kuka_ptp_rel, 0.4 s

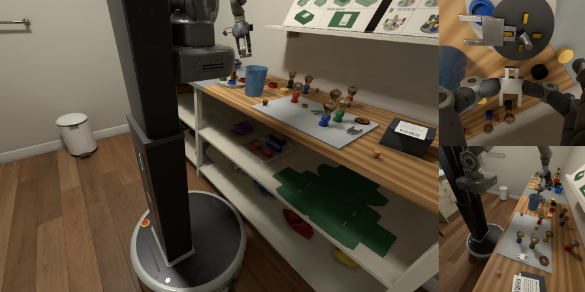R joints -22 44 27 89 -58 57 5, 586 387 1027, 25 -6 -97, 64 76 12, 28, tips 0 -27 159, 30 95 176, 0 24 160, -30 95 176. Torso joints 864. Base. Camera -251 -608 1226, 47 69 -55, 84 -55 3

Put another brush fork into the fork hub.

PTP_REL {A1 -3.07, A2 1.75, A3 -1.17, A4 -1.26, A5 -1.30, A6 -0.52, A7 3.63}
GRIP(12.8)
SET_thumb({thumb_x 0.0, thumb_y -2.9, thumb_z 0.5})
SET_index({index_x 0.0, index_y 3.4, index_z -1.2})
SET_middle({middle_x 0.0, middle_y 3.9, middle_z 1.9})
SET_ring({ring_x 0.0, ring_y 3.8, ring_z -1.1})
